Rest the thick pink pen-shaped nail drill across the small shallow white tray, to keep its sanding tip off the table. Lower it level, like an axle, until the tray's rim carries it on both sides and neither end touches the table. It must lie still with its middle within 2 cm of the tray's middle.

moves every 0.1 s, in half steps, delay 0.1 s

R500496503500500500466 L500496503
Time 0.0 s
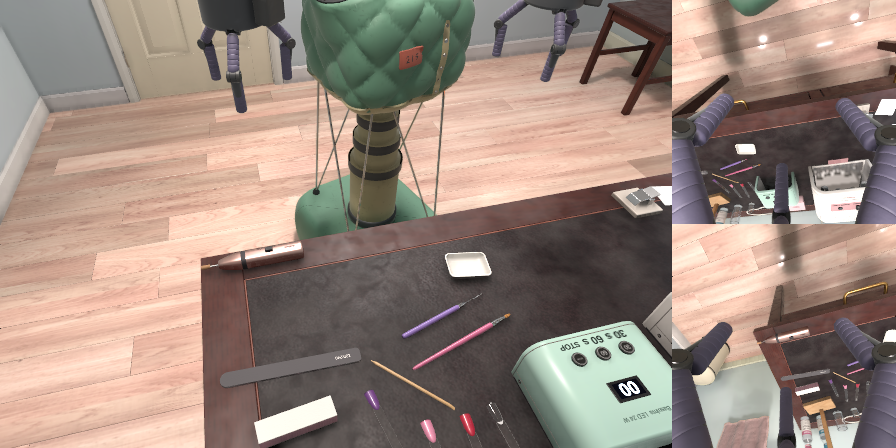C544 R469571387500600500587500549102e464456457 L576577416500600500587500549102e593465486

R501502496500498500500
R502510486500496500500
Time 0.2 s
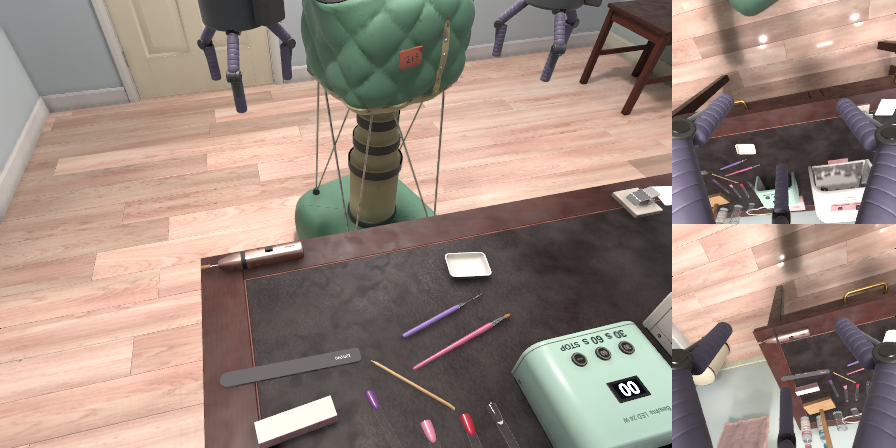C544 R469571387500600500587500549102e464456456 L576577416500600500587500549102e593465486

R503528464500492500500
R504550439500488500500
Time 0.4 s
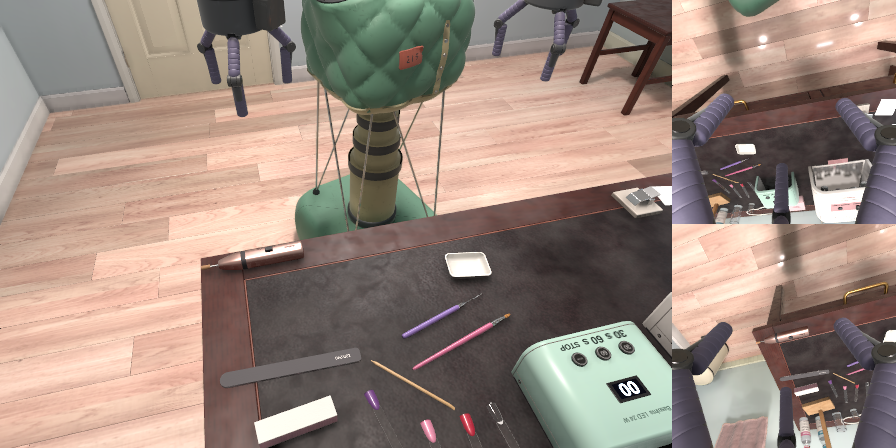C544 R469573385500600500586500551093e464458454 L576576417500600500587500549102e593465486

R505572421499486501500 L501498501
R505586412499484501500
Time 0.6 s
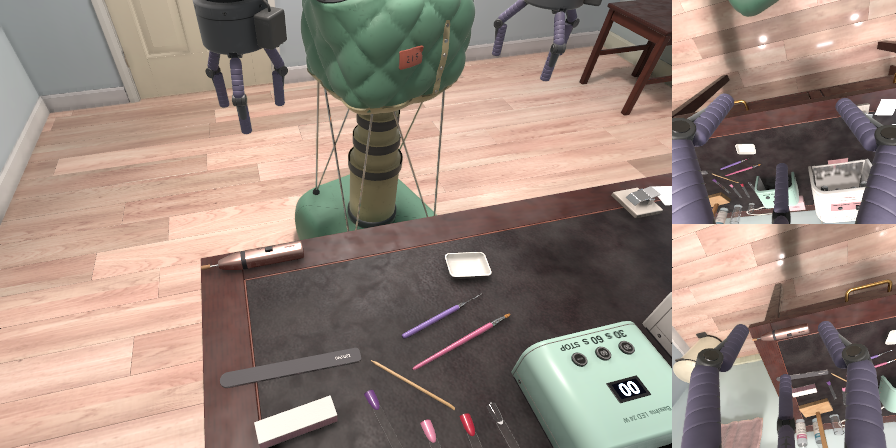C544 R469579378500600501584499554068e464463446 L576576416500600500587500549102e593465486

R505596415497484500500
R505604421497484500500
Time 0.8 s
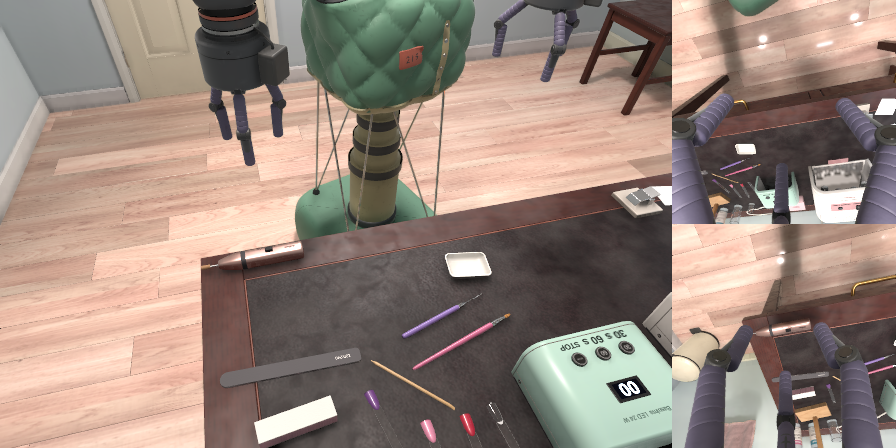C544 R470587371500600501581500558068e465470438 L576577416500600500587500549102e593465486

R504606436497484500500
R504602452497484500500
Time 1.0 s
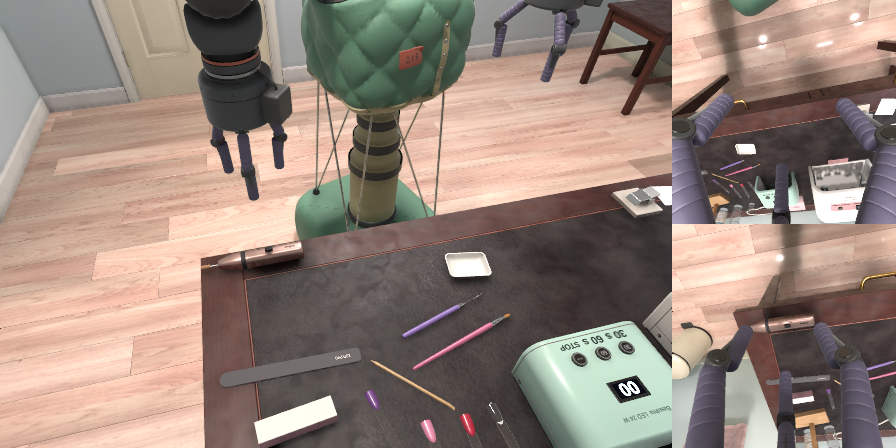C544 R470596364500600501578500562068e465478431 L576577416500600500587500549102e593465486

R503584470497484500500
R502562486497488500500
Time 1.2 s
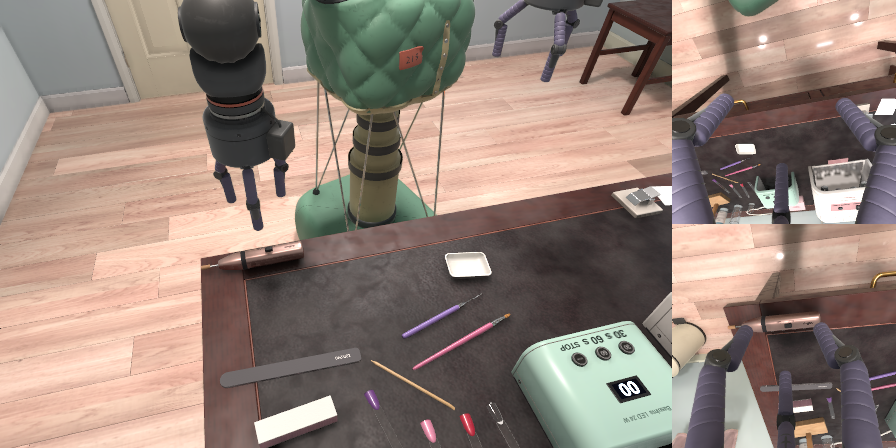C544 R470605361500600501575500566068e466485427 L576577416500600500587500549102e593465487

R501536496497492500500
hold
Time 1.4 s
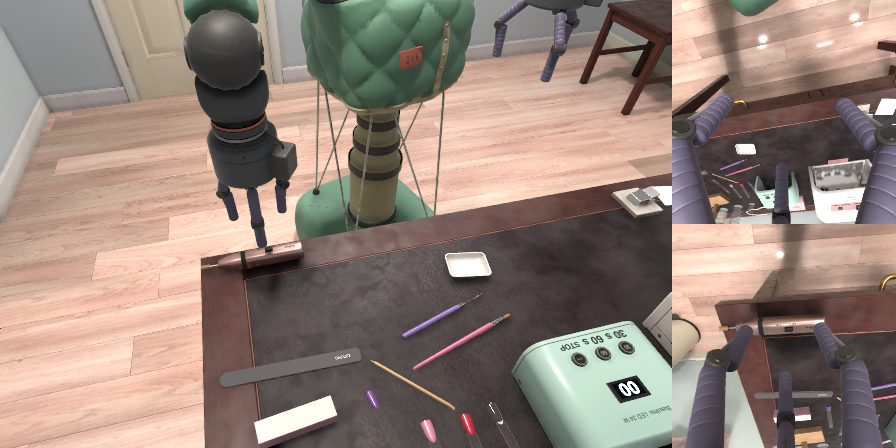C544 R471609360500600500574500568068e466488425 L576577416500600500587500549102e593465487

R500502503500498500500
R500498503
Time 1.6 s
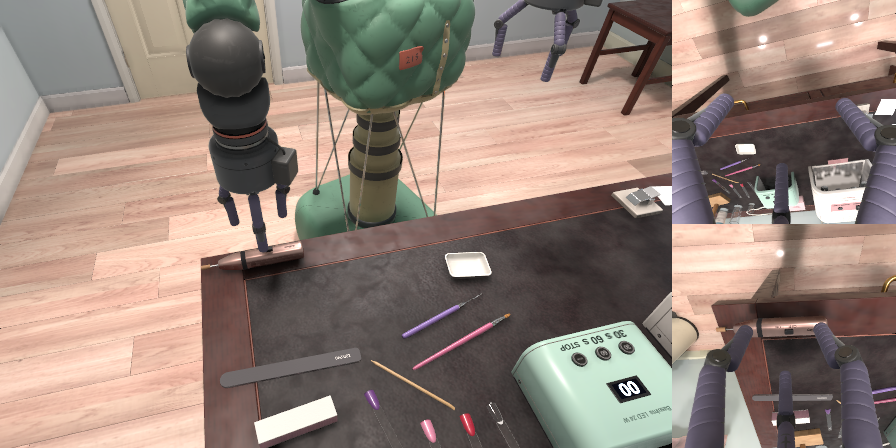C544 R471610360500600500573500568068e466488425 L576577416500600500587500549102e593465487

hold
hold
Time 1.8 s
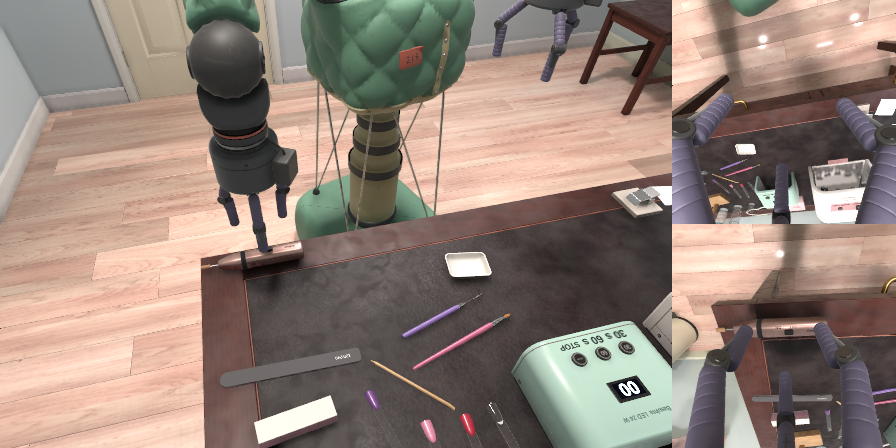C544 R471610360500600500573500568068e466488424 L576577416500600500587500549102e593465486

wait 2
R500494503
R502492504
R502492504
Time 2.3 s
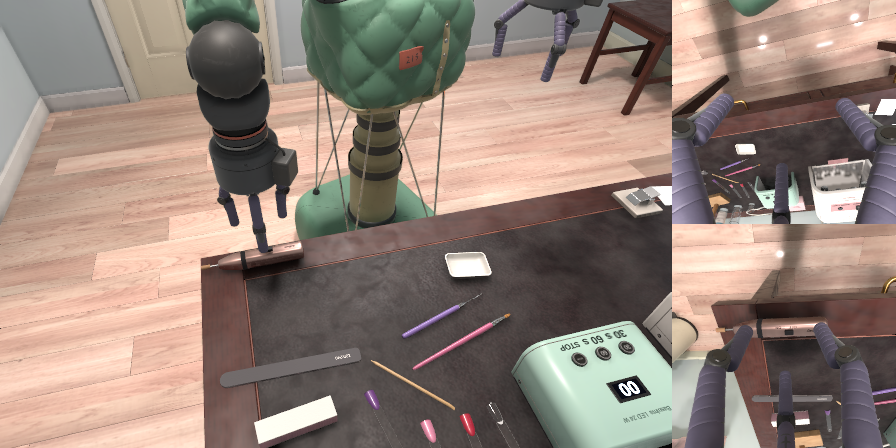C544 R471610360500600500573500568068e466488425 L576577416500600500587500549102e593465486

hold
hold
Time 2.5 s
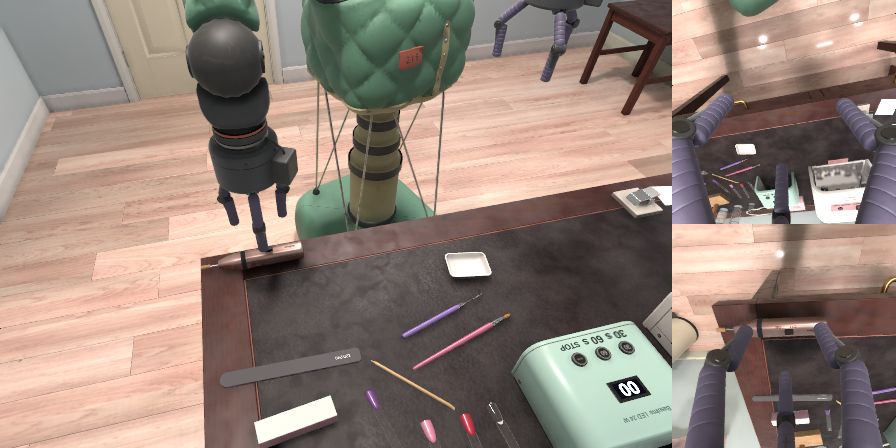C544 R471609360500600500573500568068e466488425 L576577416500600500587500549102e593465486

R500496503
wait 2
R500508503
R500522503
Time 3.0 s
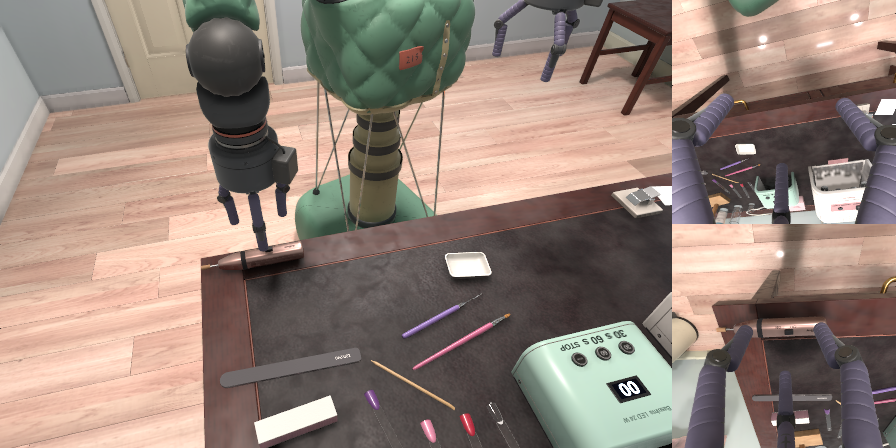C544 R471609360500600500573500568068e466488425 L576577416500600500587500549102e593465486

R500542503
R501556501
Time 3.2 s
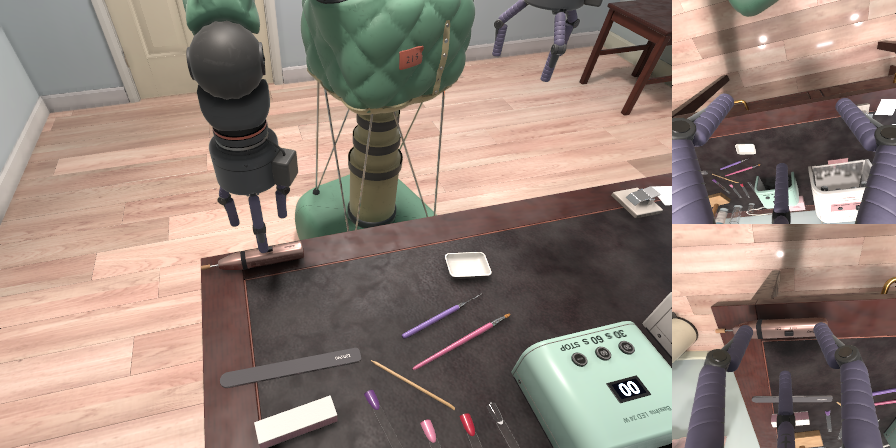C544 R471612361500600500573500568068e466490424 L576577416500600500587500549102e593465486

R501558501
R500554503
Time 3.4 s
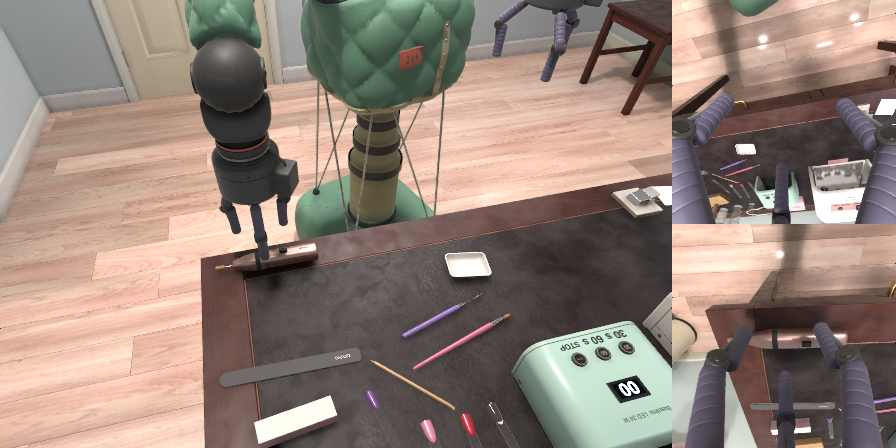C544 R471617360500600500573500568068e466494422 L576577416500600500587500549102e593465486

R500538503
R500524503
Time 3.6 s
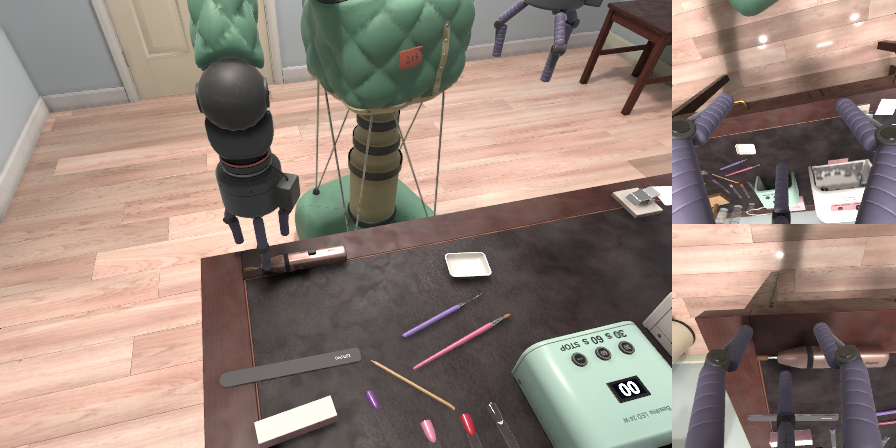C544 R470622360500600500573500568068e466497421 L576577416500600500587500549102e593465486

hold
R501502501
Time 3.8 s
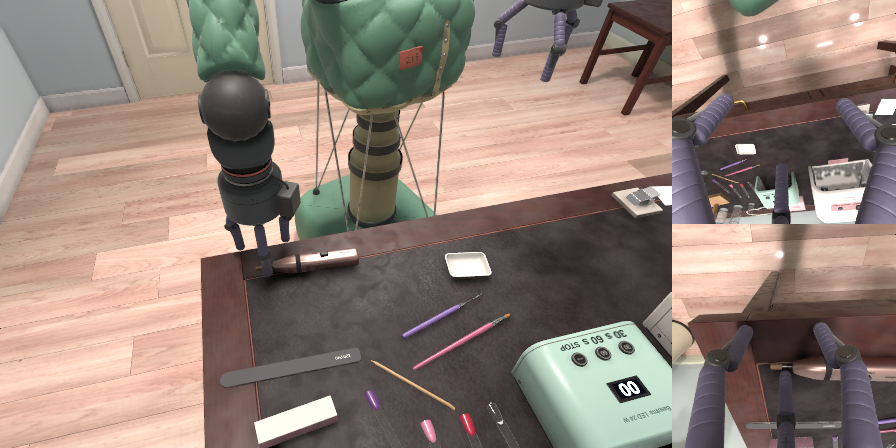C544 R470624360500600500573500568068e466498420 L576577416500600500587500549102e593465486

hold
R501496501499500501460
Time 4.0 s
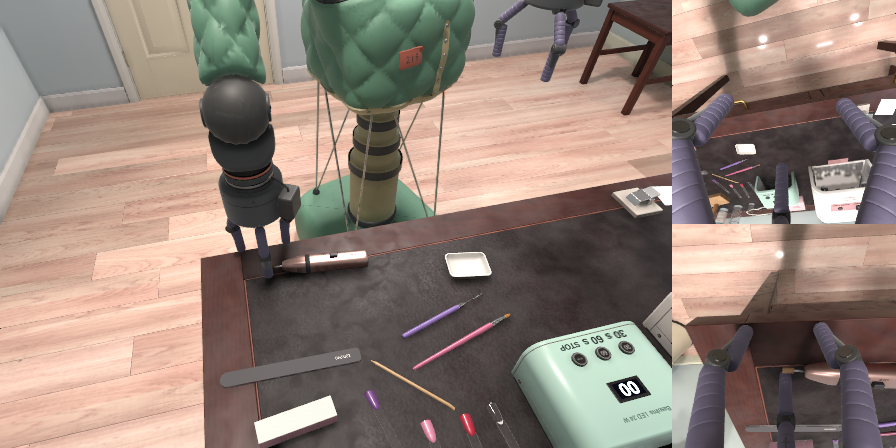C544 R471624360500600500573500568068e466499420 L576577416500600500587500549102e593465486

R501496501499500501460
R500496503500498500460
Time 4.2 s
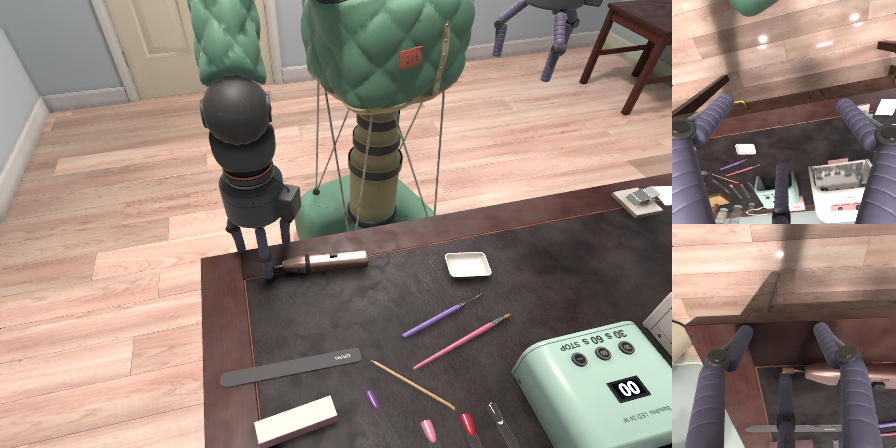C544 R471624360500600500573500568068e466499420 L576577416500600500587500549102e593465486

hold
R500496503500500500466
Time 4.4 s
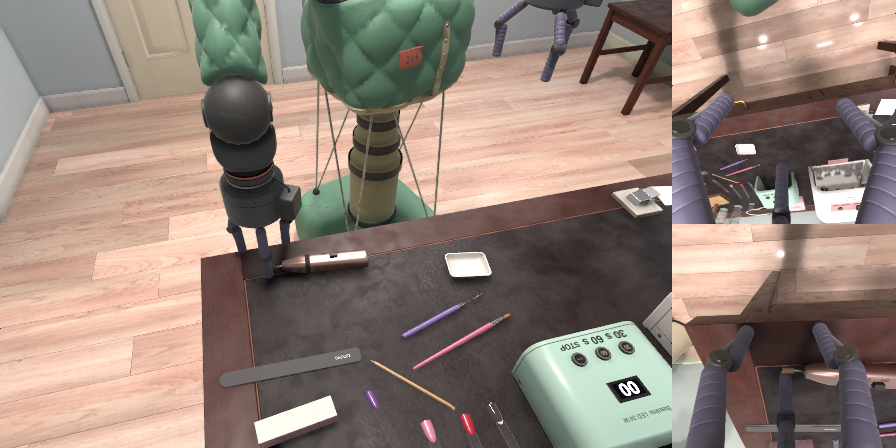C544 R471624360500600500573500569053e466499420 L576577416500600500587500549102e593465486

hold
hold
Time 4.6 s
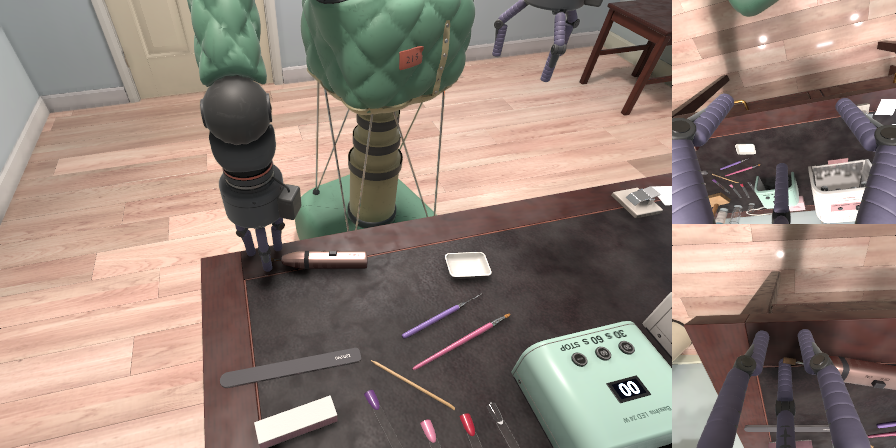C544 R471624360500600500573500569027e466499420 L576577416500600500587500549102e593465486

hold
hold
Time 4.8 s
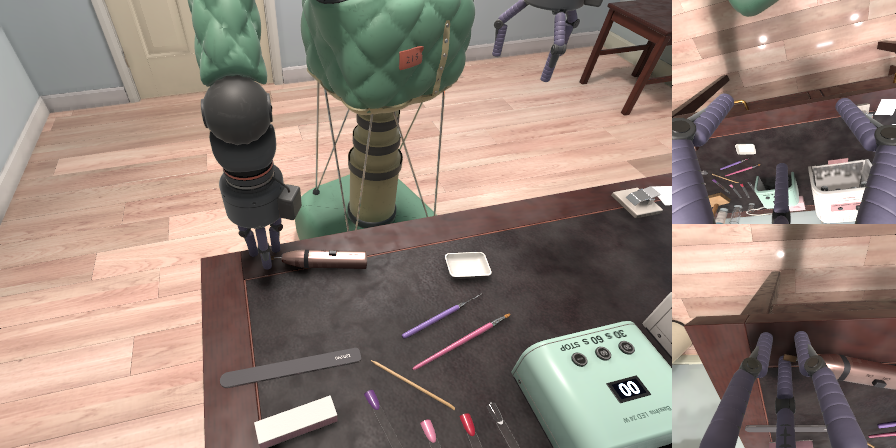C544 R471624360500600500573500569027e466499420 L576577416500600500587500549102e593465486

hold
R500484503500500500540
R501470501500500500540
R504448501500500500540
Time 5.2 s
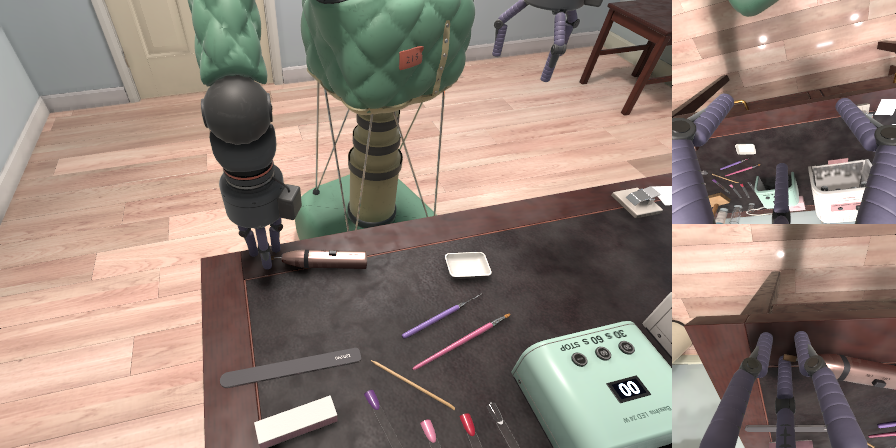C544 R471624360500600500573500569027e466497421 L576577416500600500587500549102e593465486

R514434502500504500540
R537440501500512500536
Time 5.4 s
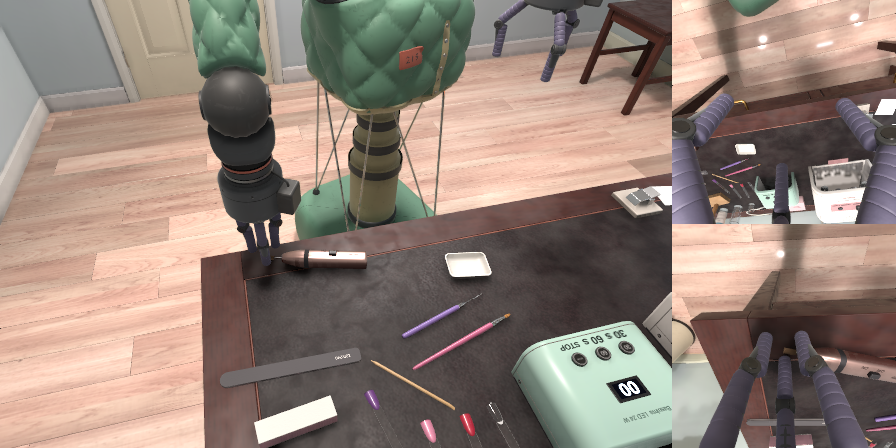C544 R471619360500600500573500569039e466494422 L576577416500600500587500549102e593465486

R559456497499522499500
R578478498500530500500
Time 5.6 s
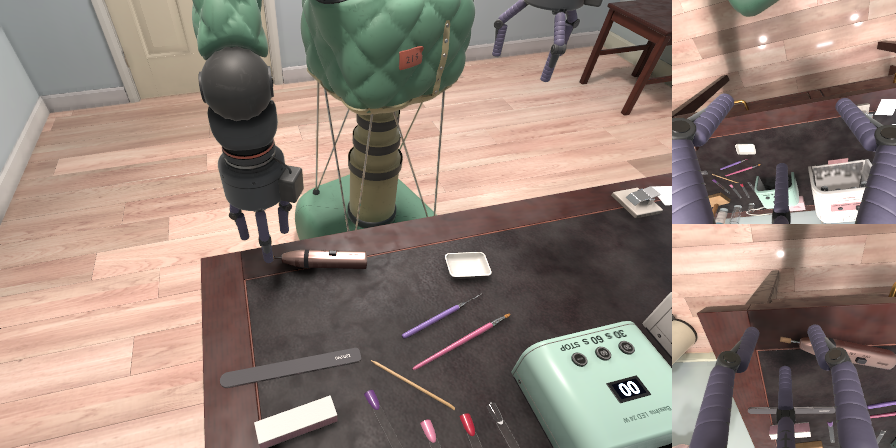C544 R474614360500600500575500566067e468491423 L576577416500600500587500549102e593465486

R585490496500534500500
R586500495500532500500
